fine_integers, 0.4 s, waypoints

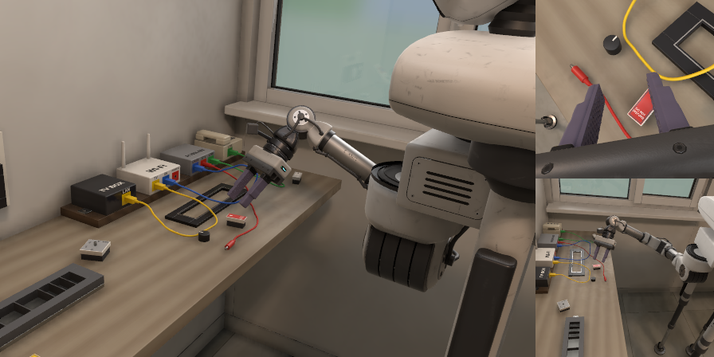R 674 -200 79, 27 64 -72, 92 -40 -1, 43. Base. Camera 78 659 519, 49 -80 -35, -83 -55 8
67437,-19986,7872,-21556,-14104,-8659,4264,0,0,0

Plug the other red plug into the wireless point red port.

63303,-15685,6102,-19639,-16006,-7877,4264,12,-1,2
